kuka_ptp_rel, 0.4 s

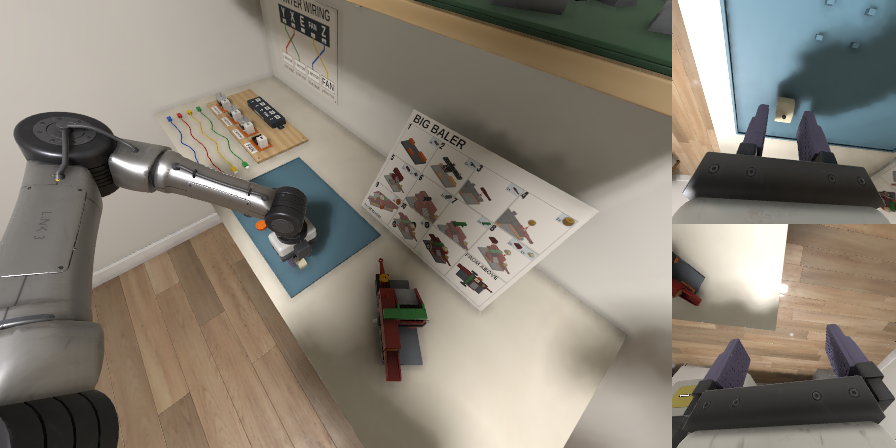R joints 143 72 -114 134 119 -99 61, 317 -317 318, 0 0 -100, 0 -100 0, 94. L joints 103 58 -125 121 84 -66 133, 426 293 48, 0 0 -100, 95 -33 0, 37. Torso joints 424. Base. Head 34 54. Camera 221 41 604, 49 33 -81, 55 -83 0

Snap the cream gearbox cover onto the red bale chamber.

R: PTP_REL {A1 0.06, A2 -0.02, A3 0.05, A4 -0.05, A5 0.10, A6 -0.08, A7 0.00}
L: PTP_REL {A1 -0.45, A2 -0.04, A3 0.12, A4 -0.13, A5 -0.30, A6 0.13, A7 0.06}
